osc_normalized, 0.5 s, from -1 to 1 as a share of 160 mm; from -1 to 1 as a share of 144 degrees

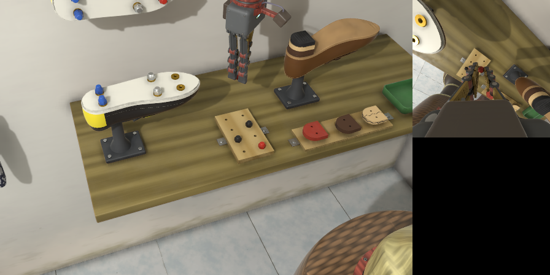R 621 -54 160, 1 1 -100, 53 -85 0, 14. Camera -60 391 787, 61 -32 -72, -45 -89 1

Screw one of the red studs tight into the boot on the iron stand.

[0.122, 0.479, 0.440, -0.002, 0.001, 0.348, 0.86]
